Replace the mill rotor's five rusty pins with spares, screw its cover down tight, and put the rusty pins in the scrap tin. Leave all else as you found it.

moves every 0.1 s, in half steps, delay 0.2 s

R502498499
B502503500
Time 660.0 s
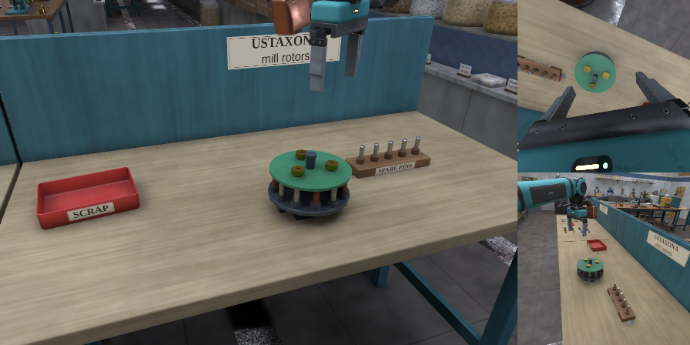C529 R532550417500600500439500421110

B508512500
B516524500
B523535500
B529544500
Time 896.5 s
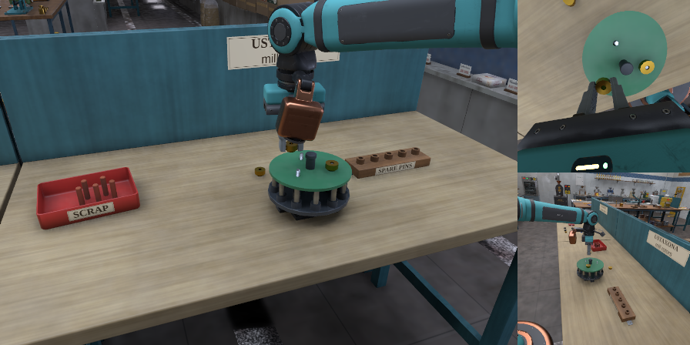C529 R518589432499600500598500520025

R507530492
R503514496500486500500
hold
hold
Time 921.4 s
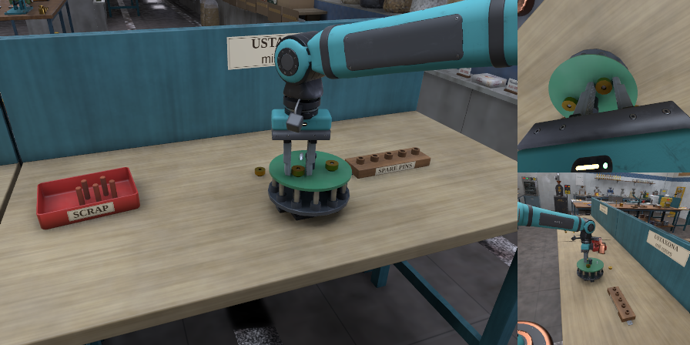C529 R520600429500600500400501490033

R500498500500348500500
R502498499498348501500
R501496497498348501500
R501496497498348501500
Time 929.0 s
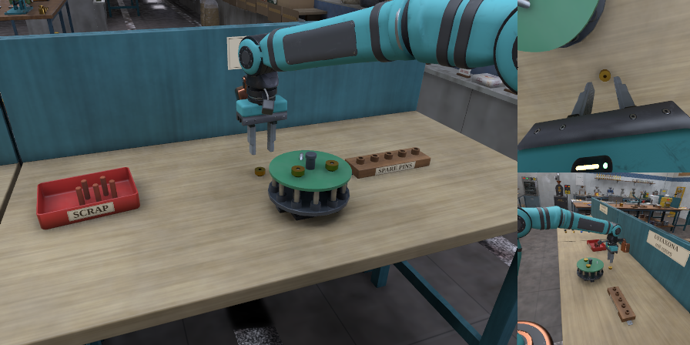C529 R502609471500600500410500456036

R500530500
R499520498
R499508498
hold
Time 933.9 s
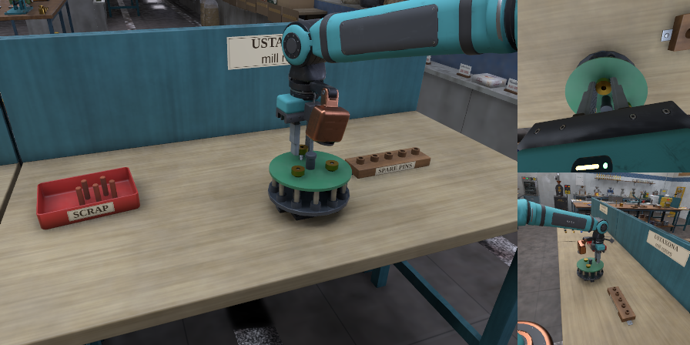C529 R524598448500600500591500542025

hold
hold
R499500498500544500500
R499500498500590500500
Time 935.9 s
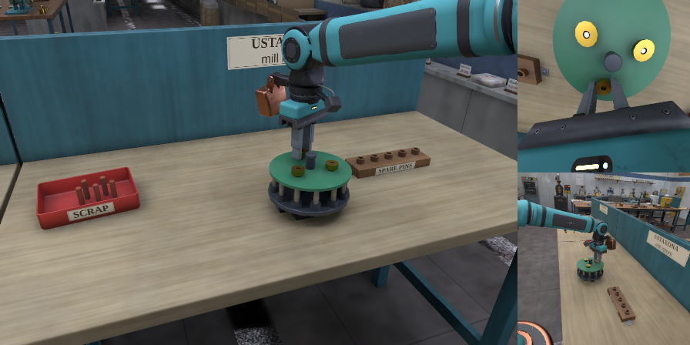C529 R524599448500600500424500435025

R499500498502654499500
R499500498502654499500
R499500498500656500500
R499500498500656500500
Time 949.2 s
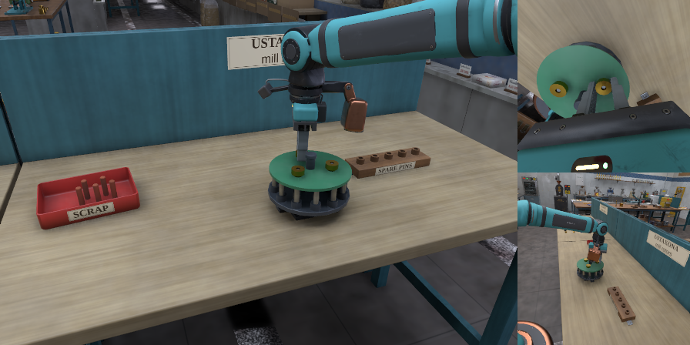C529 R524600448500600500515500599026

R502496499500412500500
R502496499500368500500
R502496499500352500500
R501498497500348500500
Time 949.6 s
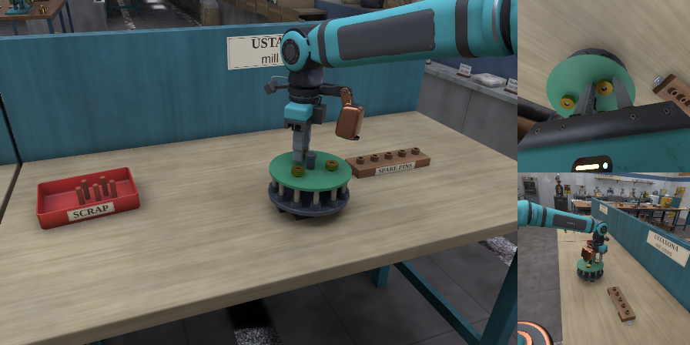C529 R524600448500600500534500594033

R501498497500348500500
R501498497501348502500
R501498497501346502500
R502498499501346502500
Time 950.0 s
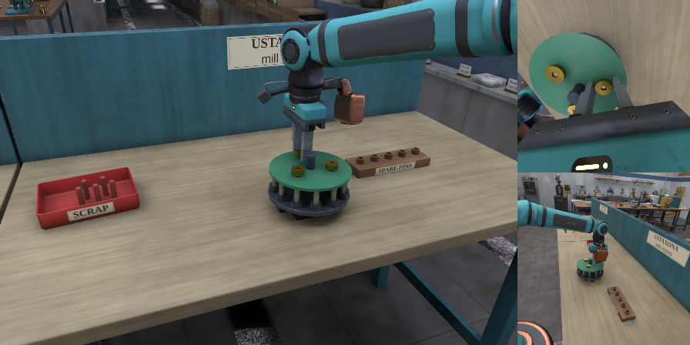C529 R524600448501600500458501591033

R502498499500346500500
R502496499500348500500
R501496497500348500500
R501496497500348500500
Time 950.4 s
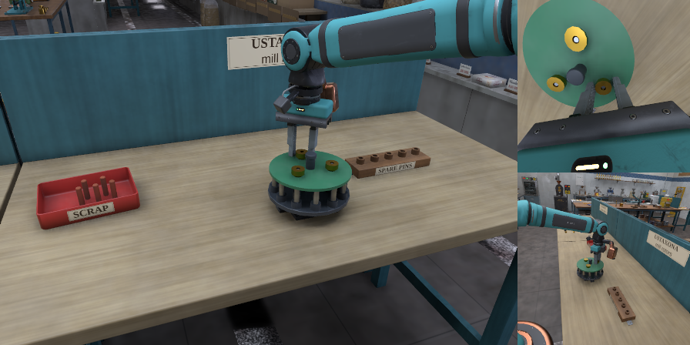C529 R524600448500600500405500531033

R501498497500346500500
R501498497500346500500
R502498499500346500500
R502498499500348500500
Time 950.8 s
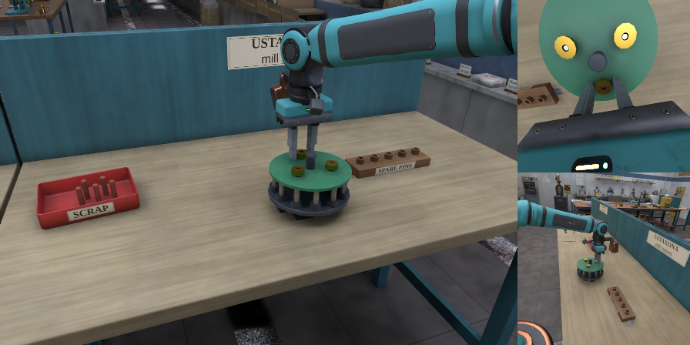C529 R524600448501600500412500453033

R502496499500348500500
R501498497498348501500
R501496497498346501500
R501498497498346501500
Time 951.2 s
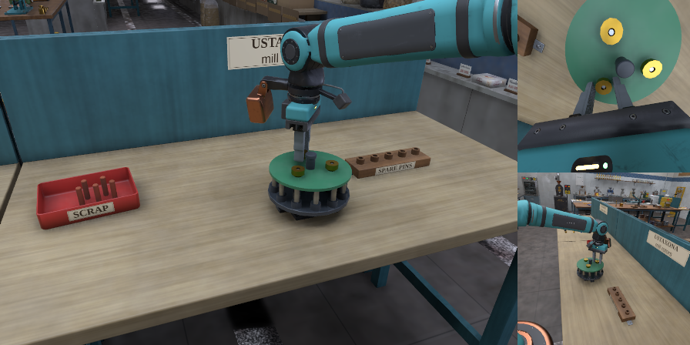C529 R524600448501600500474501403033

R502498499500346500500
R502498499500348500500
R500496500500348500500
R499496498500348500500
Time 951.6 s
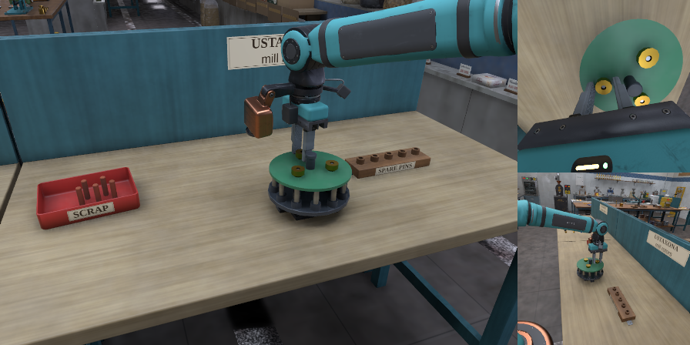C529 R524600448500600500553500415033

R499496498500346500500
R501498497499346498500
R501498497499360498500
R502498499499402498500
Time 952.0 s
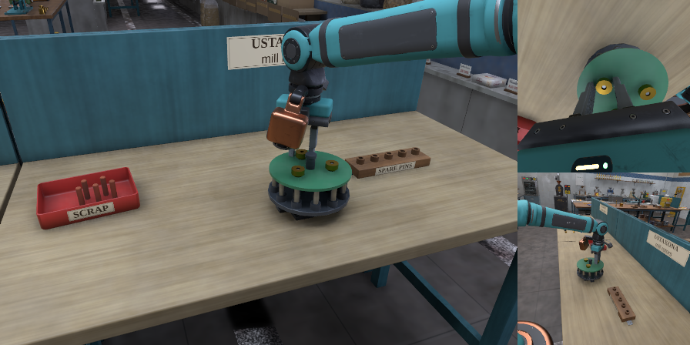C529 R524600448500600500598500480033

R502498499500446500500
R502498499500478500500
R501498497
hold
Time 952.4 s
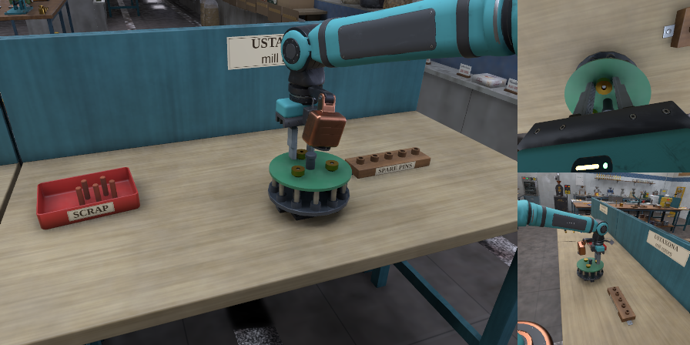C529 R524600448500600500593500537033

hold
R501498497500546500467
R501498497500592500500
R501498497500632500500
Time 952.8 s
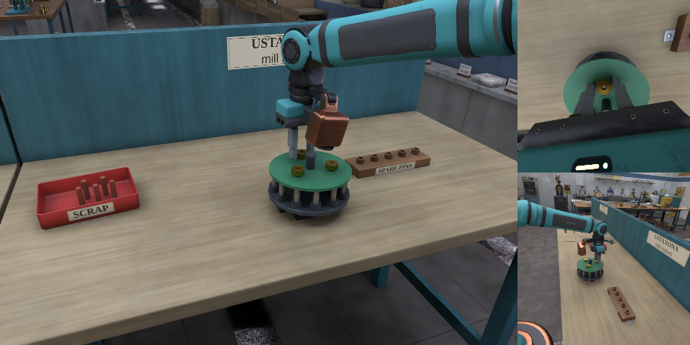C529 R524600448500600500591500542033

R499498498500646500500
R499498498500650500500
R499498498500652500500
R499498498500654500500
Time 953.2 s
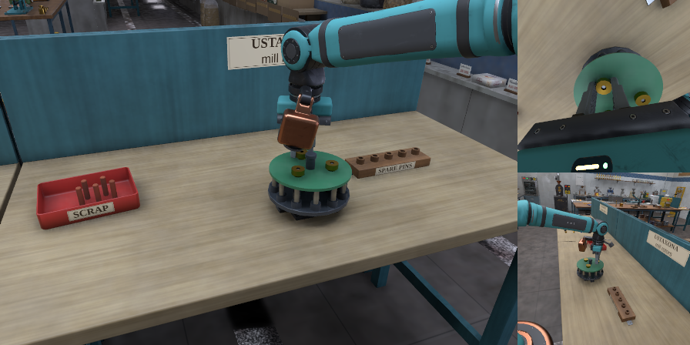C529 R524600448500600500598500480026

R499498498500654500500
R499498498502654499500
R499498498502652499500
R499498498502652499500
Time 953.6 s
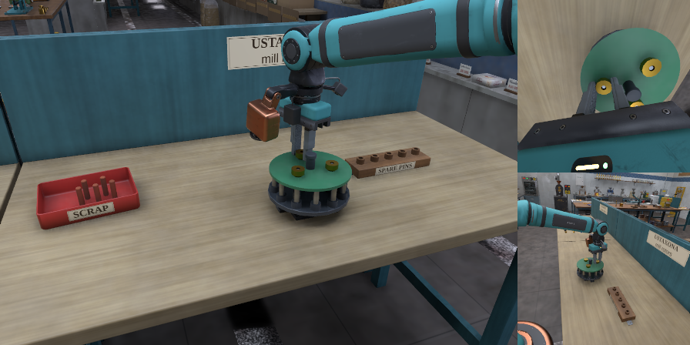C529 R524600448500600500552500415026

R499498498501652502500
R499498498503654501500
R499498498503654501500
R499498498503654501500
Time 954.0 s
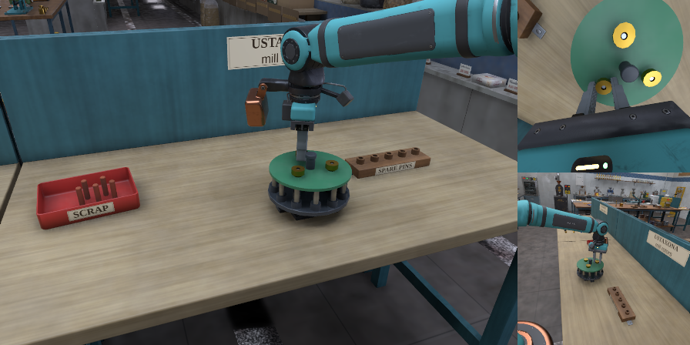C529 R524600448501600499475500403026

R499498498503654501500
R499498498502654499500
R499498498502654499500
R499498498502652499500
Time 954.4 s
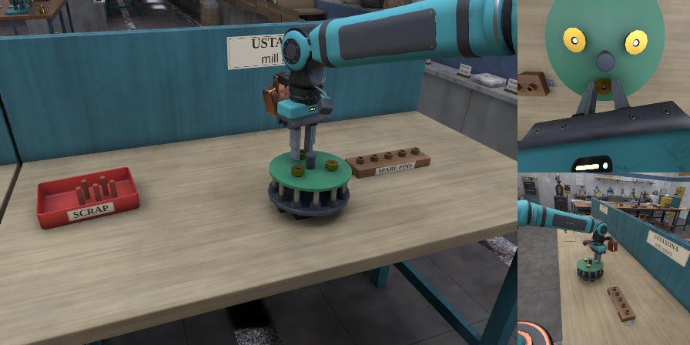C529 R524600448500600500417500444026

R499498498502652499500
R499498498500652500500
R499498498500654500500
R499498498500654500500
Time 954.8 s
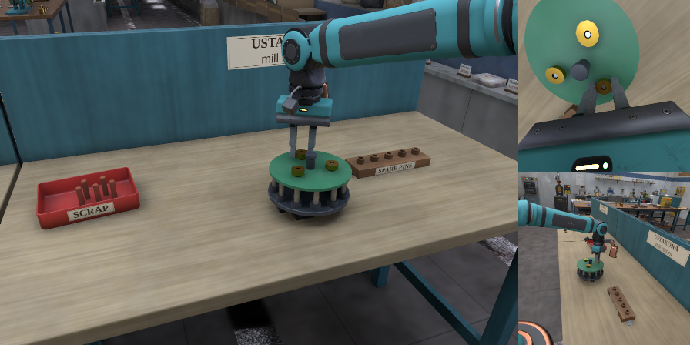C529 R524600448500600500405500531026

R499498498500654500500
R499498498500652500500
R499498498500652500500
R499498498500652500500
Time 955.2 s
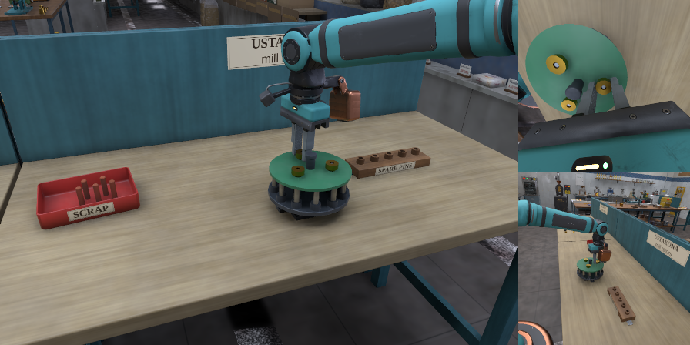C529 R524600448500600500458500591026

R499498498500654500500
R499498498500614500510
R499496498500528500507
R501496497500442500500
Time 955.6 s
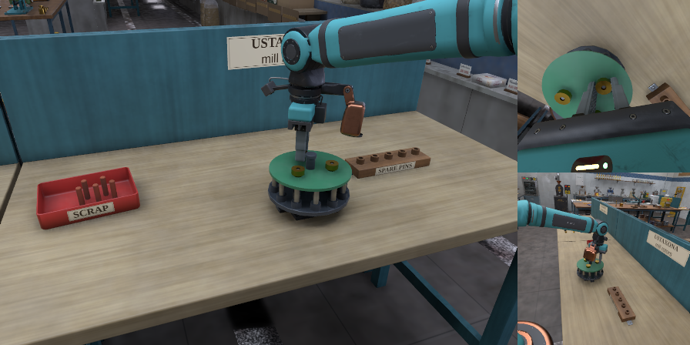C529 R524600448500600500536500593026

R502496499500382500500
R502496499500358500500
R502498499500350500500
R501498497500348500500
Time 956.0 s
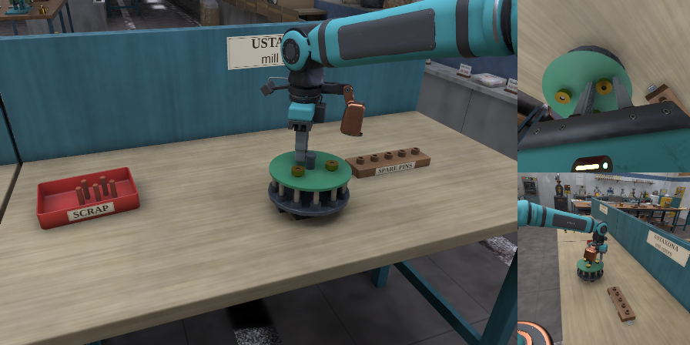C529 R524600448500600500515500599033

R501498497500348500500
R501498497500348500500
R501498497500348500500
R501498497500348500500
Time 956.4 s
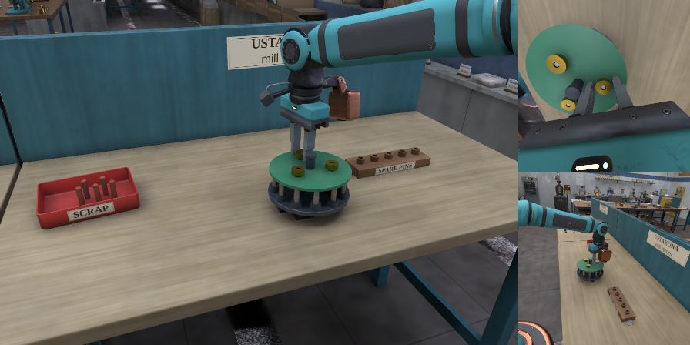C529 R524600448500600500439501579033

R501496497501348502500
R502496499501348502500
R502496499501348502500
R502498499500348500500
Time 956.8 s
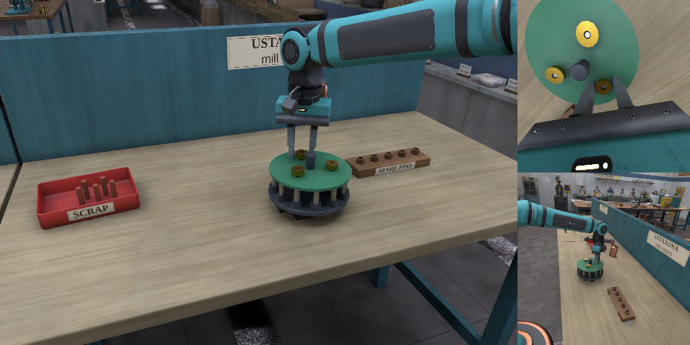C529 R524600448501600500401501511033

R501498497500348500500
R501498497500348500500
R501498497500348500500
R502496499500348500500
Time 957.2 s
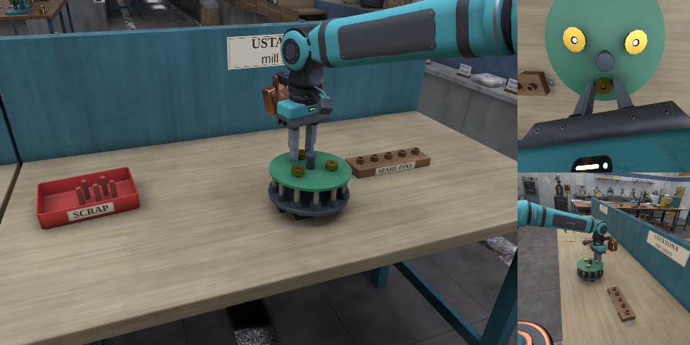C529 R524600448500600500423500436033

R502496499500348500500
R502496499500348500500
R501498497500348500500
R501498497500348500500
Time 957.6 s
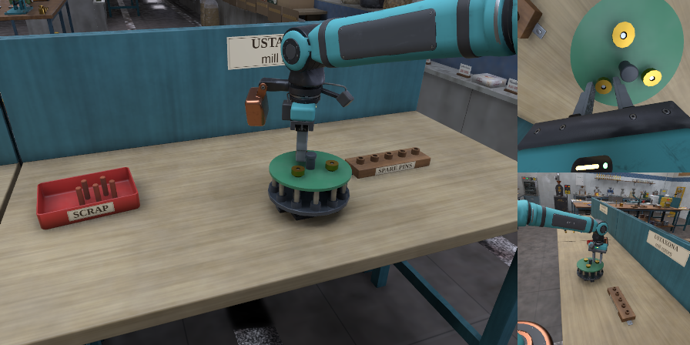C529 R524600448500600501494501400033

R499498498499348498500
R500498500499374498467
R500498500499456498500
R502498499498544501500
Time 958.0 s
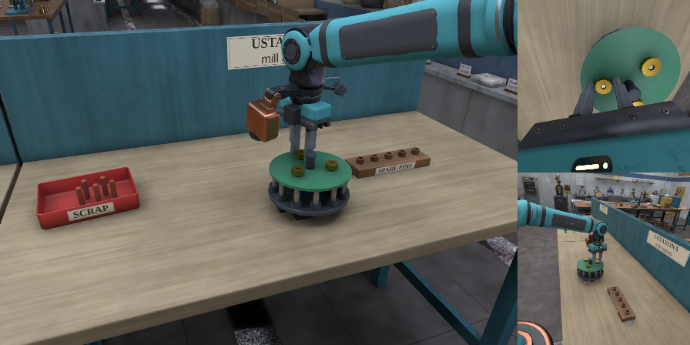C529 R524600448500600501568500426033

R502498499500610500500
R502498499500642500500
R502498499500652500500
R502498499500654500500
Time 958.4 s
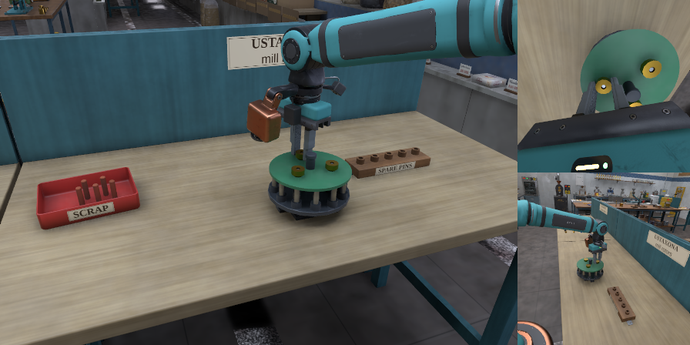C529 R524600448500600500556500417026

R502498499500654500500
R501498497500654500500
R501498497500654500500
R501498497500652500500
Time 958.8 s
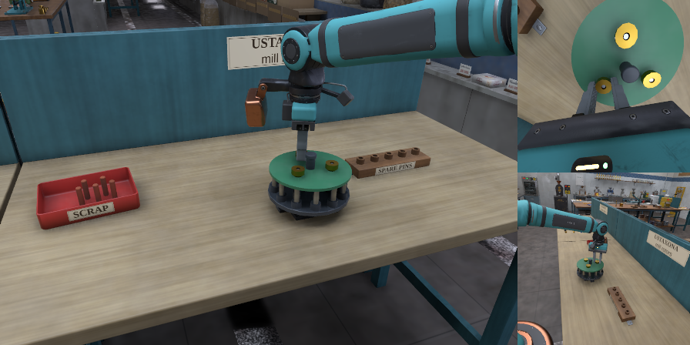C529 R524600448500600500478500402026

R501498497500652500500
R501498497500652500500
R501498497500650500500
R501498497500634500500
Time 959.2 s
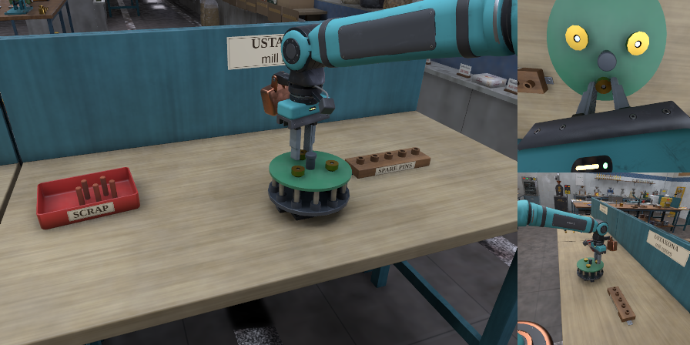C529 R524600448500600500414500448026

R501498497500612500500
R501498497500596500500
R501498497500586500500
R501498497500584500500
